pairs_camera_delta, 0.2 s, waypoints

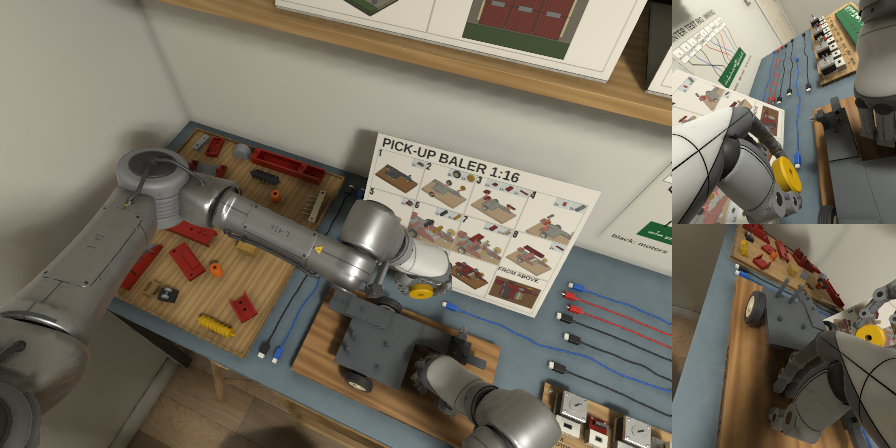R 180 319 760, 3 55 84, -58 -67 46, 19, tips 16 32 133, 24 66 134, 6 69 134, -11 71 131. L 164 130 784, 2 54 84, -100 1 2, 25, tips 14 -23 134, 17 -79 135, 7 -49 67, -11 -47 60. Base. Camera 852, -2 -54 -84

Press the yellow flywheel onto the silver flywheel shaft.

R: position x=+1 y=+12 z=+15 rotation rx=+0.5 ry=-0.4 rz=+0.7 grip=-3 thumb thumb_x=+0 thumb_y=+4 thumb_z=+0 index index_x=+0 index_y=+2 index_z=+1 middle middle_x=+0 middle_y=+0 middle_z=+0 ring ring_x=+0 ring_y=-1 ring_z=+0 | L: position x=+49 y=+23 z=-8 rotation rx=+0.1 ry=+6.2 rz=+9.4 grip=-15 thumb thumb_x=+5 thumb_y=-43 thumb_z=-17 index index_x=+6 index_y=+43 index_z=-18 middle middle_x=+0 middle_y=+0 middle_z=+0 ring ring_x=+0 ring_y=+1 ring_z=+0 | base forward=+0 left=+0 turn_left=+0.0
